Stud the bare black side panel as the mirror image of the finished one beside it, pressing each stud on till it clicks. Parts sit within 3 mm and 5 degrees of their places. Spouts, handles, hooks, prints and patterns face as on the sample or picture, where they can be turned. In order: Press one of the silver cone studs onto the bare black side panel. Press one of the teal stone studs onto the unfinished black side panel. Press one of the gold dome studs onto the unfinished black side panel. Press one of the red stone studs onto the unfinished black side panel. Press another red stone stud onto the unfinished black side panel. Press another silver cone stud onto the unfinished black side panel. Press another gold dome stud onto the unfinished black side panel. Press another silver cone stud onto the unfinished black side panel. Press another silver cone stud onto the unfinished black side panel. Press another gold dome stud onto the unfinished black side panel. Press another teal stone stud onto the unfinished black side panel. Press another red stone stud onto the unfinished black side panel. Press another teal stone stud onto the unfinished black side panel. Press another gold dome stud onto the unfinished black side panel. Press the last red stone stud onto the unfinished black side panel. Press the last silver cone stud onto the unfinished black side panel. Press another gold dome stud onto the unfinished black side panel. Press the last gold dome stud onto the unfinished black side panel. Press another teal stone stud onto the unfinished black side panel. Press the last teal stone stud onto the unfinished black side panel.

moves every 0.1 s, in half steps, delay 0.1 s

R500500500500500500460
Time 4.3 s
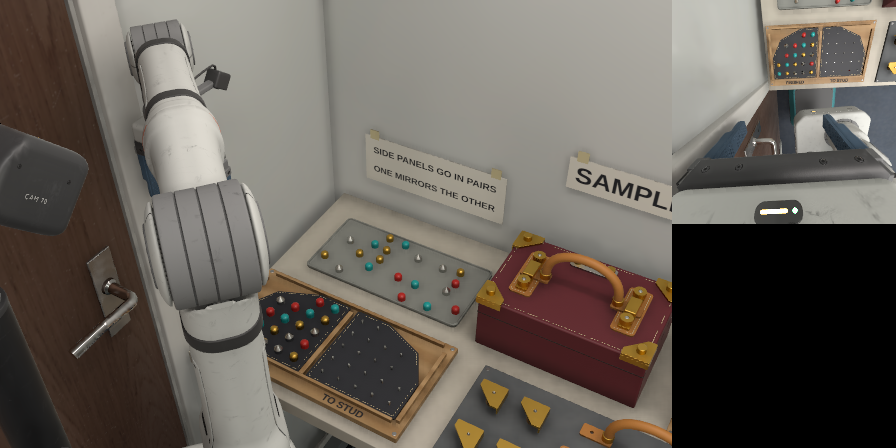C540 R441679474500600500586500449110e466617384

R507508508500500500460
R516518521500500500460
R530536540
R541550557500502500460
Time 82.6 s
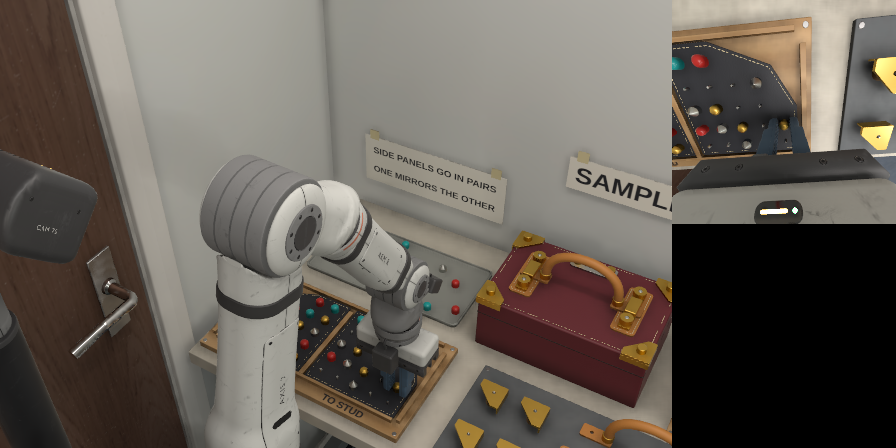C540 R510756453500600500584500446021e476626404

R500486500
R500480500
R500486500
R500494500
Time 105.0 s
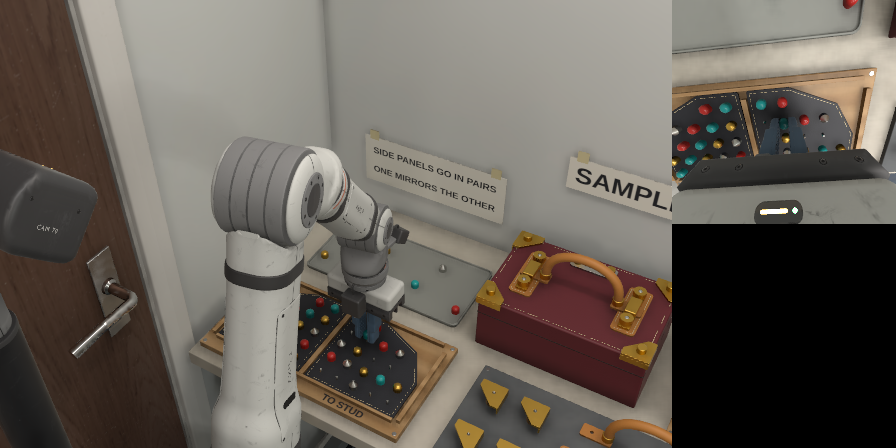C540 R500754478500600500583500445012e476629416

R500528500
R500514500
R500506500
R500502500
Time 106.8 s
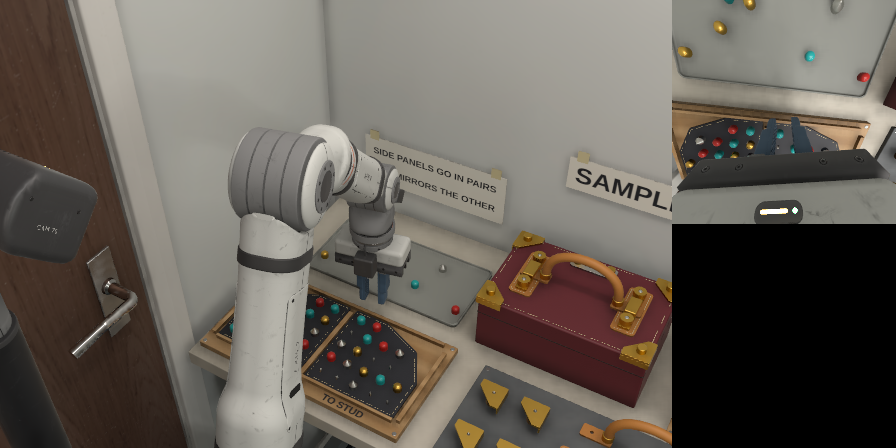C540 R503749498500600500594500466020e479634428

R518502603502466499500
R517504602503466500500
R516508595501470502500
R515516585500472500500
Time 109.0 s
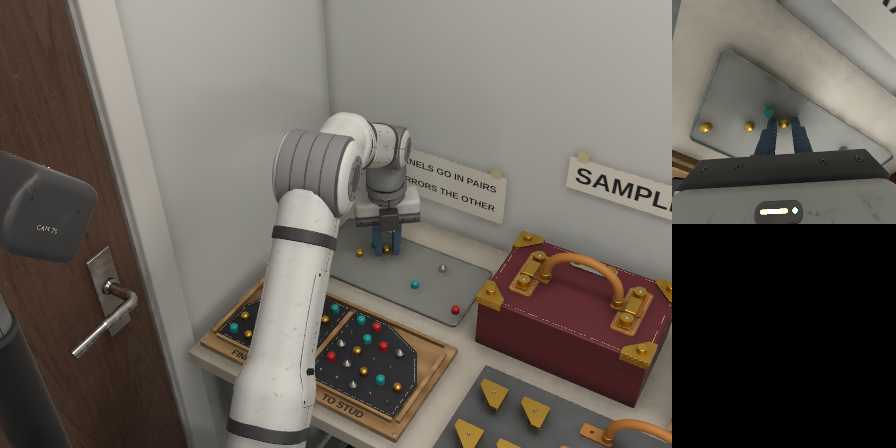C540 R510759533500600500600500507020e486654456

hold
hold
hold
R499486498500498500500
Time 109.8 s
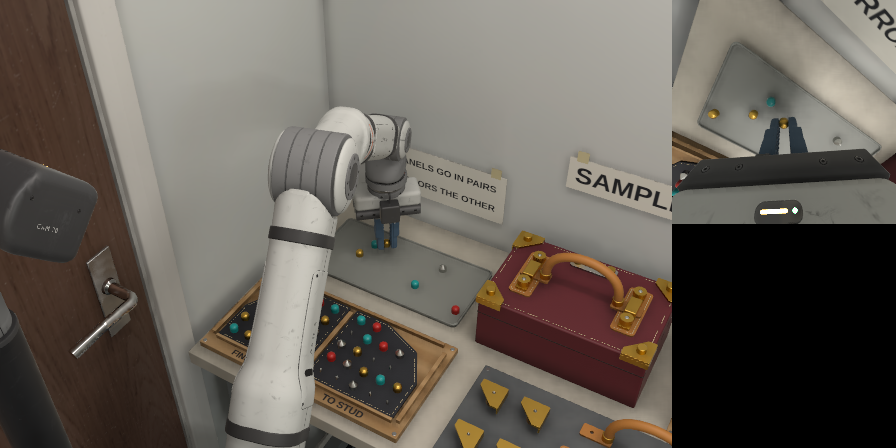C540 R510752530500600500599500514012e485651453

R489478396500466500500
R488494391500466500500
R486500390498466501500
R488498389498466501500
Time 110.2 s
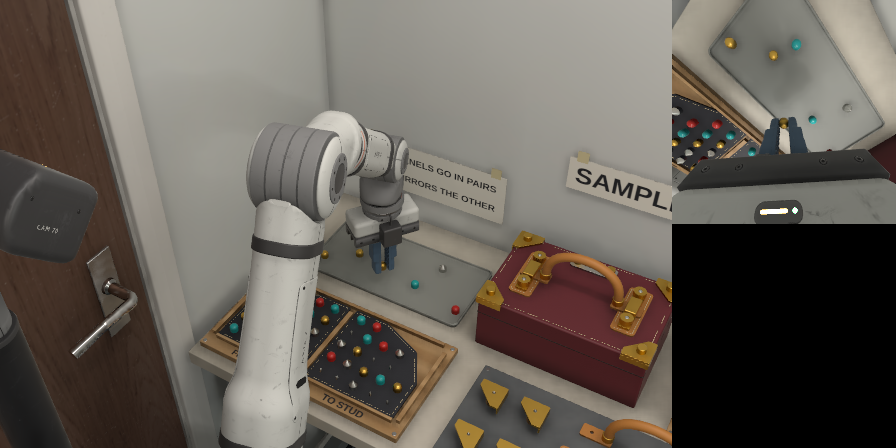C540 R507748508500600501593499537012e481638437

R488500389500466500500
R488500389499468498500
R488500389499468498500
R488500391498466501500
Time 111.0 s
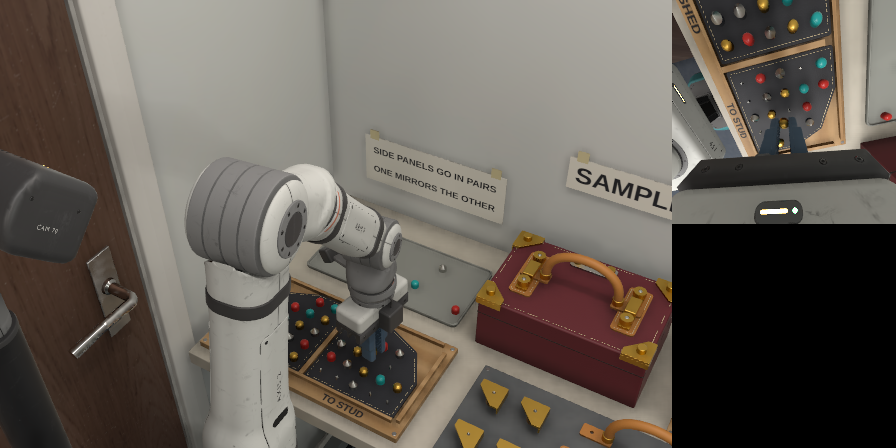C540 R502748462500600501564499576012e472625403

R494506441498482501500
R497506469499490498500
R498502489499496498500
R500500497
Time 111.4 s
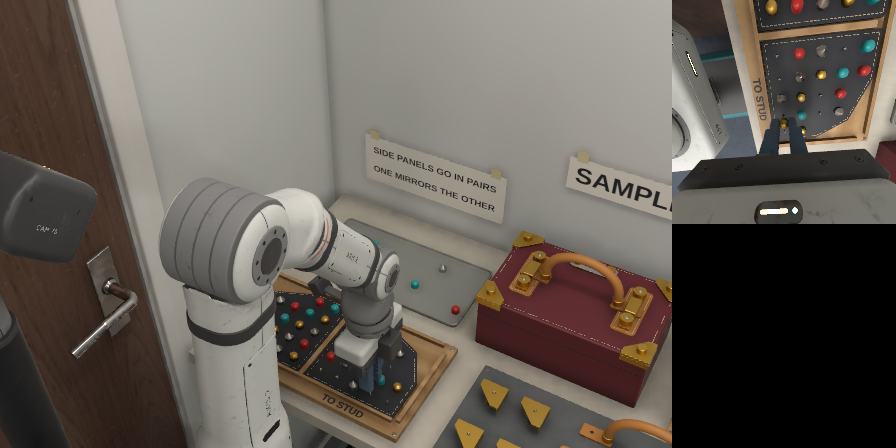C540 R500749451500600500555500584012e468624393

hold
hold
R500514500
R503526500
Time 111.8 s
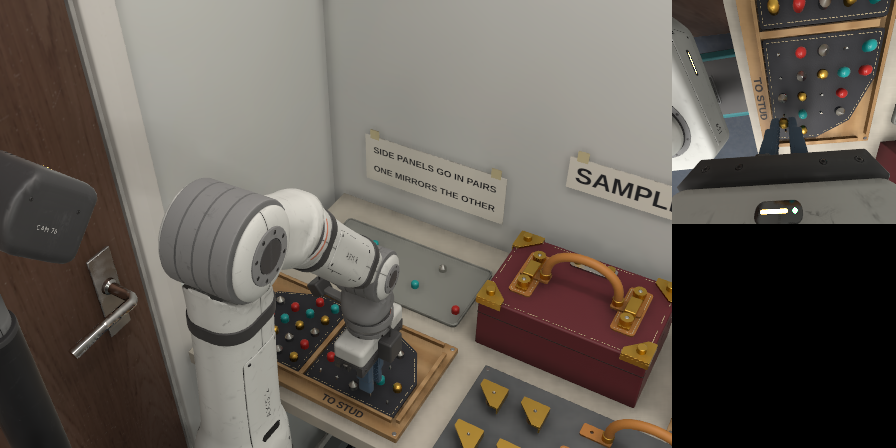C540 R500749451500600500555500584012e468624393

R503530500
R500528500
R500528500
R500526500
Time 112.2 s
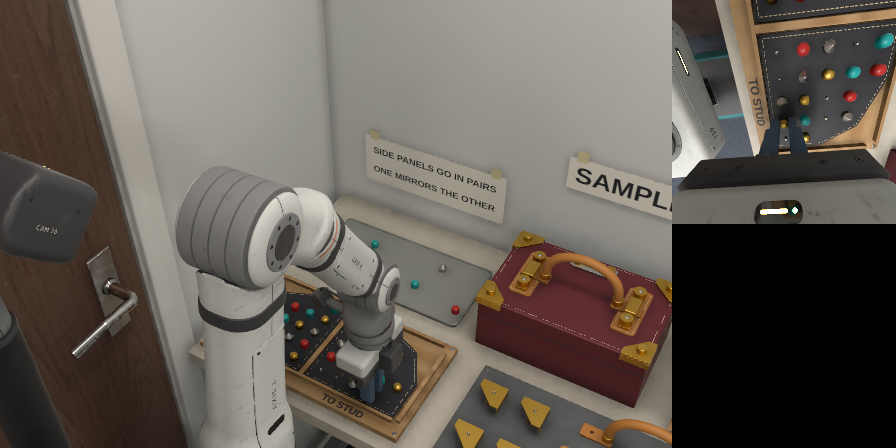C540 R500756451500600500555500583012e471625398

R500512500
R500504500
R500502500
hold
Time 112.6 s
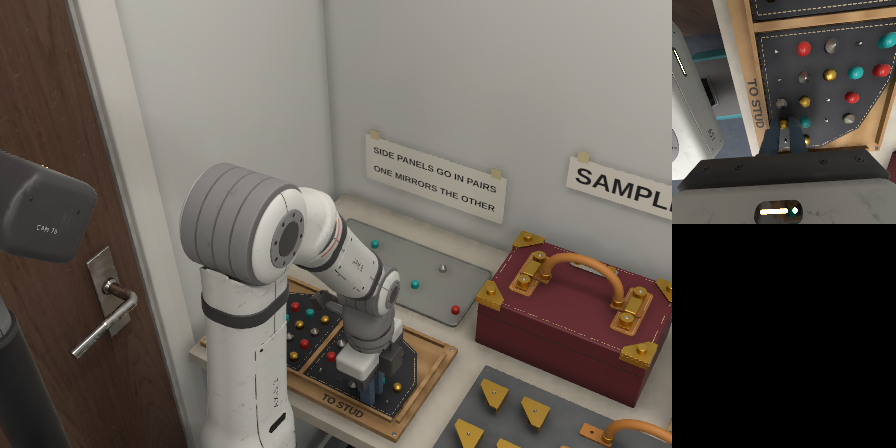C540 R500756451500600500555500584012e471625400

hold
R500500500500500500510
R500498500500500500508
hold
R500496500
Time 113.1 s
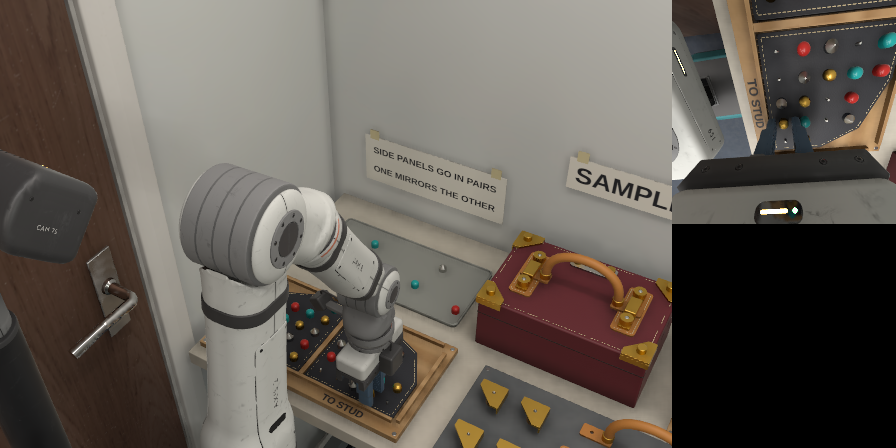C540 R501756451500600500555500584021e471625400

R501480502
R509466511
R529466536
R551478565
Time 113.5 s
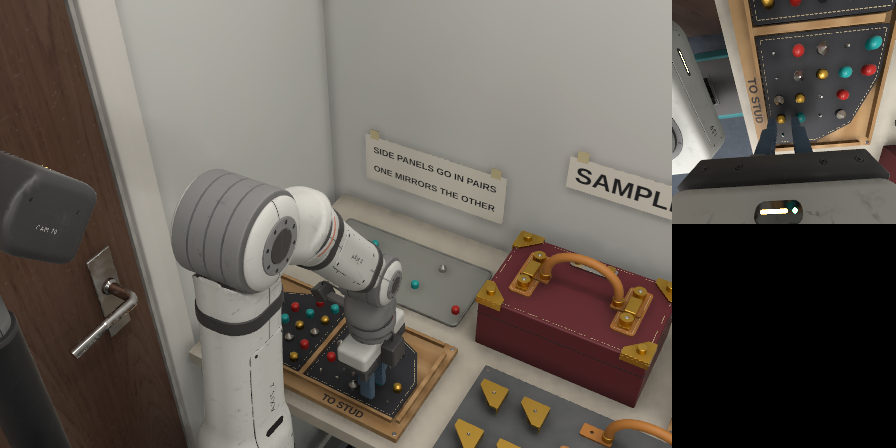C540 R502751452500600500555500584020e470625397

R564490580
R565496581
R564498582
R565500584
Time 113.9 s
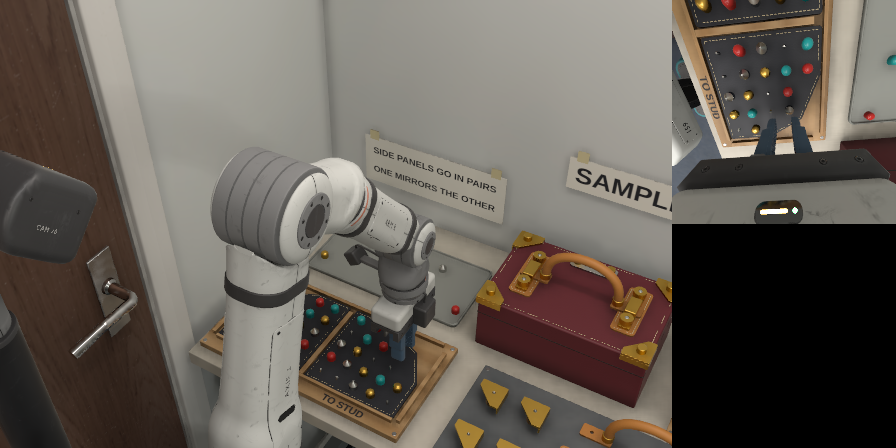C540 R515749468500600500555500584020e477627409

R566500583
R565502581
R560504578
R553508570
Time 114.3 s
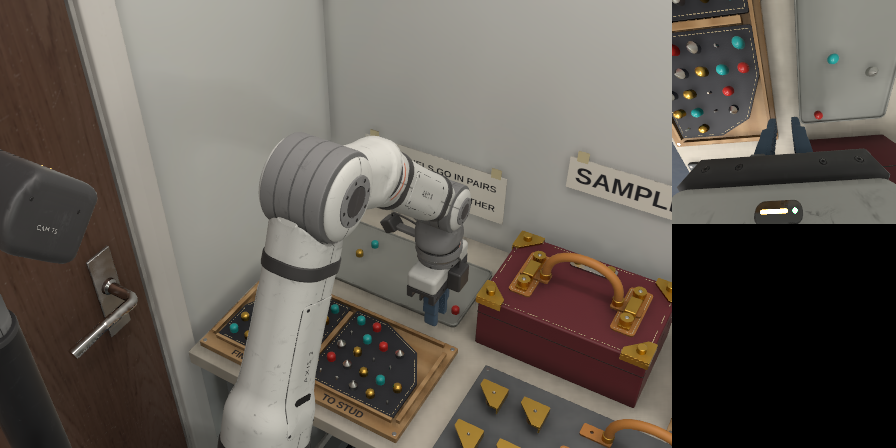C540 R529750486500600500555500584020e487633423

R539512548
R524514527
R510510512
hold
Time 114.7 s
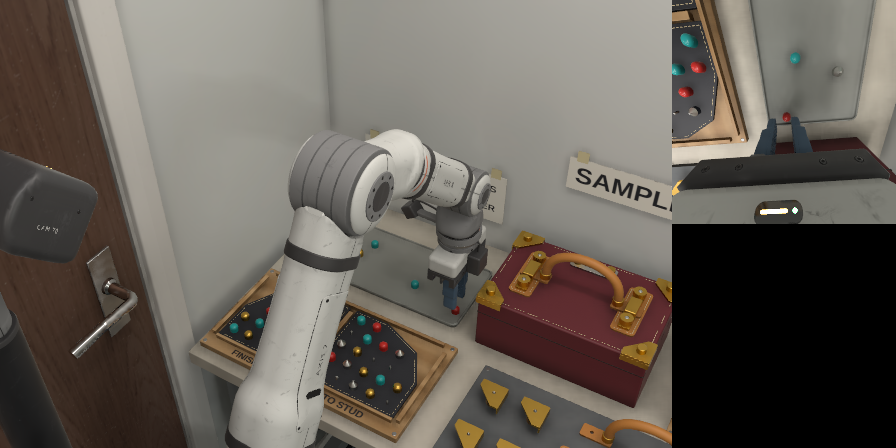C540 R536752495500600500555500584020e494639432

hold
hold
hold
R500516500
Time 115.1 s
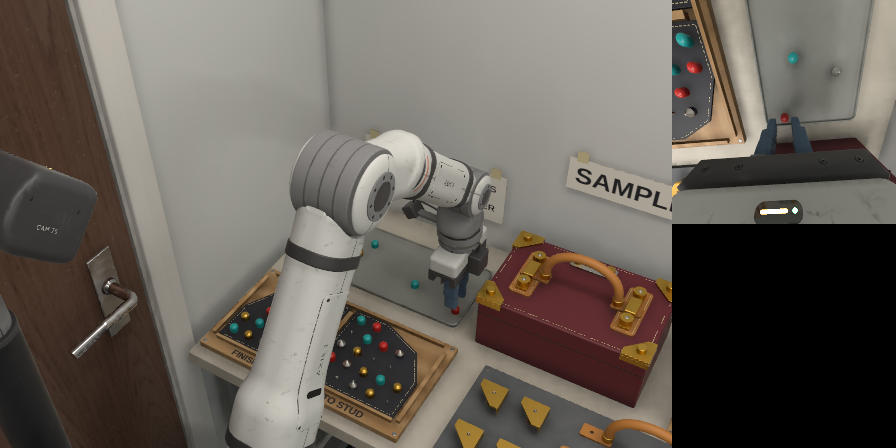C540 R537752495500600500555500584020e494639432

R501532502
R501534502
R500524500
hold
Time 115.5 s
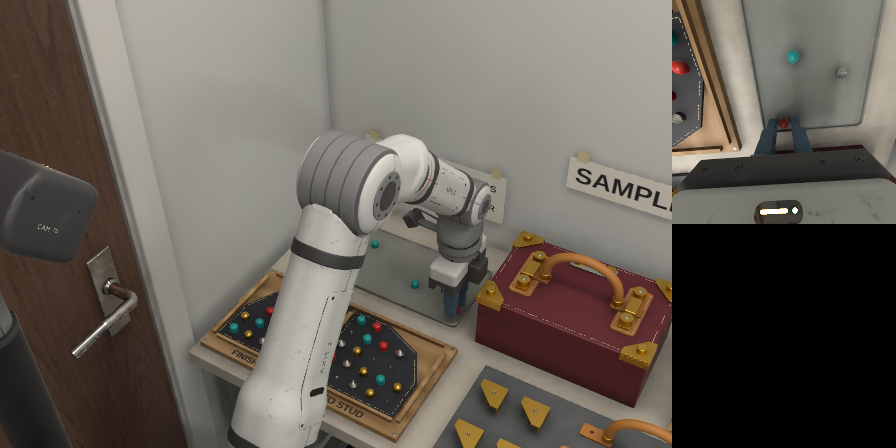C540 R537758495500600500555500584020e496641435

R500502500
hold
hold
R500500500500500500480
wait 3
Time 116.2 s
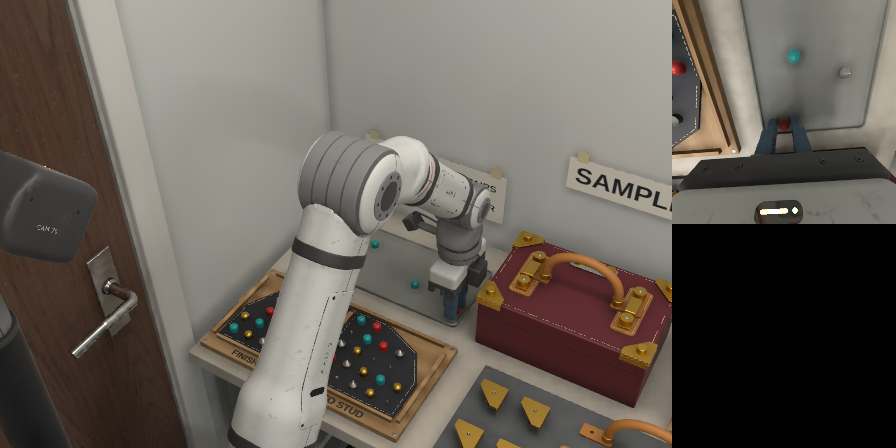C540 R537759495500600500555500584016e496642435

hold
hold
R500490500
R500472500
R488454486
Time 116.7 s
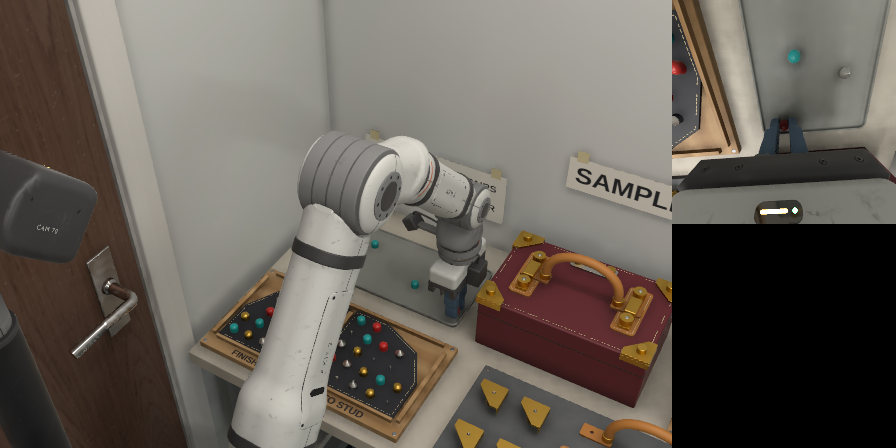C540 R537758495500600500555500584013e496641435

R469446464
R450454443
R438474429
R430492423
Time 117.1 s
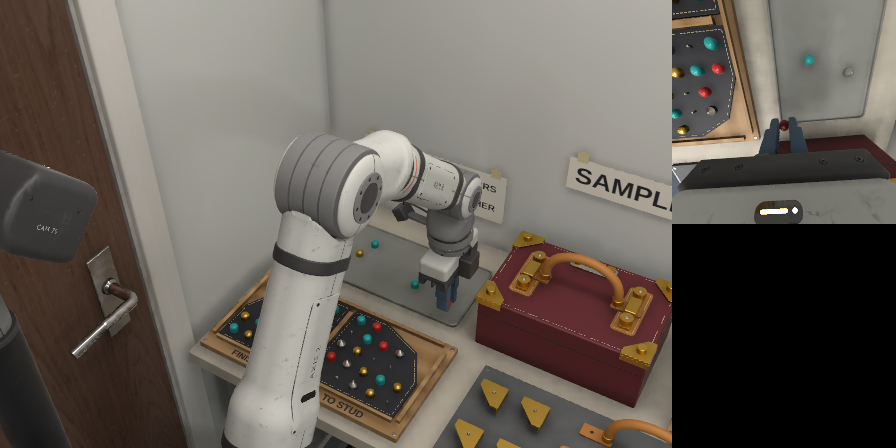C540 R531749489501600500555499584013e489635426

R429500421
R433502426
R440502431
R450504443
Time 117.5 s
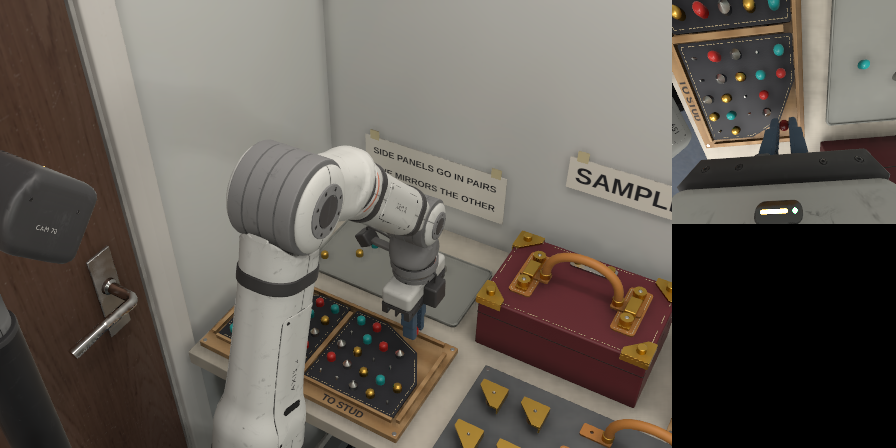C540 R516748473501600500555499584013e479628412

R466506461
R482506479
hold
hold
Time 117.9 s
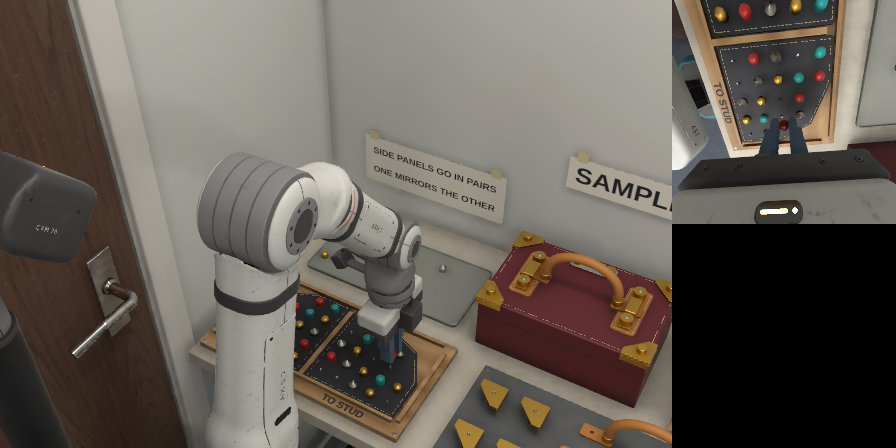C540 R508749464500600500555500584013e475626405

R500500500
hold
R500506500
R500520500
R500530500
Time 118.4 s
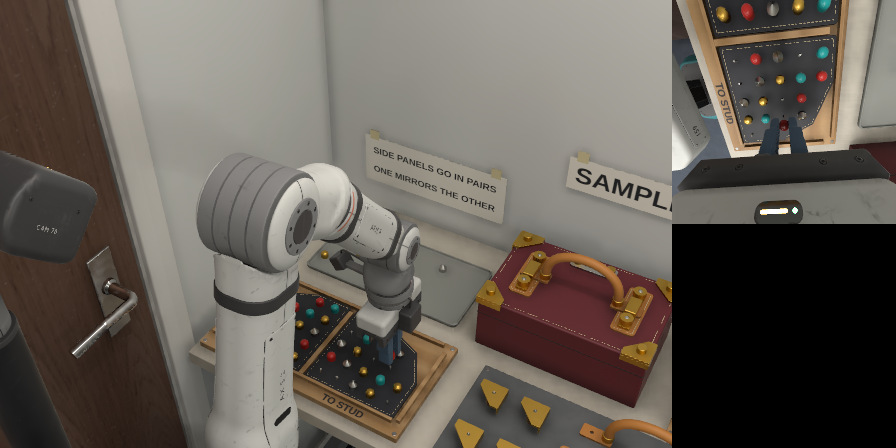C540 R508749464500600500555500584013e475626405

R499530498
R500528500
R500530500
R500520500
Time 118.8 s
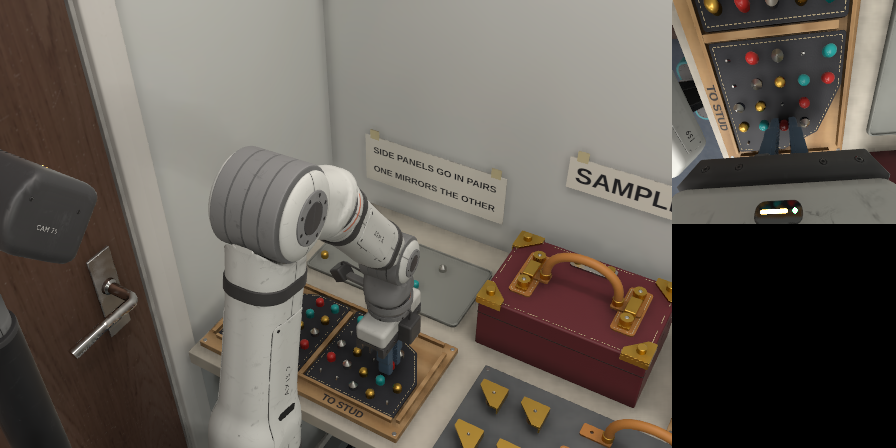C540 R508756464500600500555500584013e477627410

R500508500
R500504500
R500502500
hold
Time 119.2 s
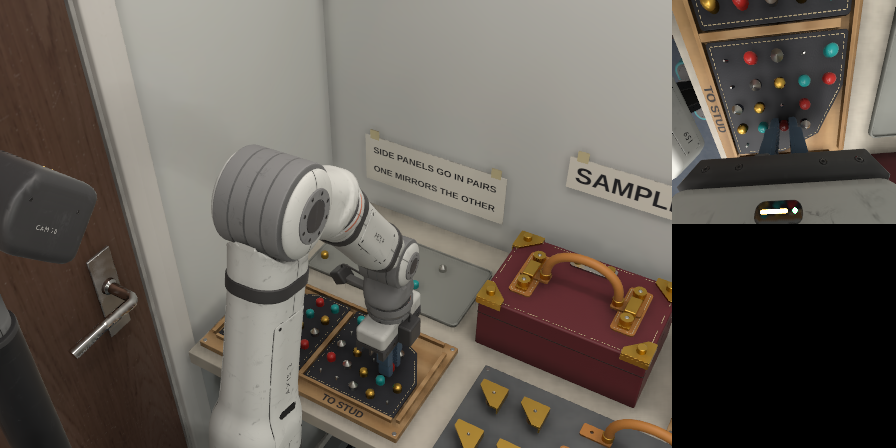C540 R508756464500600500555500584013e477627410

hold
R500500500500500500510
R500500500500500500507
hold
R501496502
R502480506
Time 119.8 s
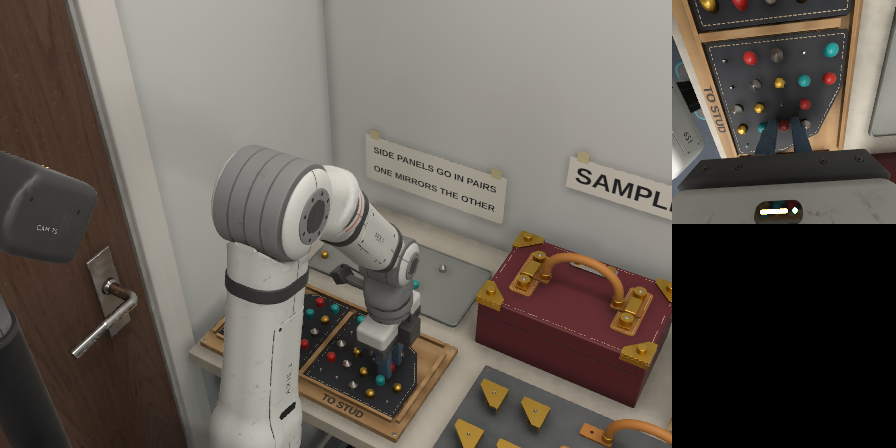C540 R508756464500600500555500584020e477627410

R506464516
R522466550
R538478583
R547492603
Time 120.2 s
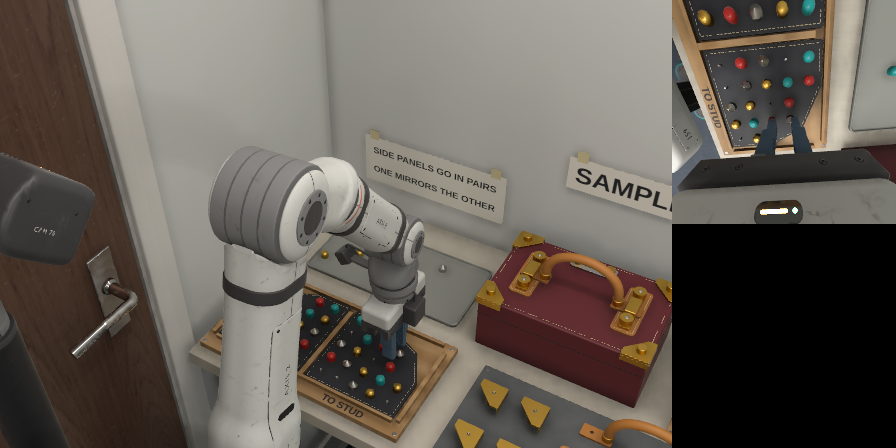C540 R511750471500600500555500583020e477627410

R545498604
R547500603
R548500604
R547500603
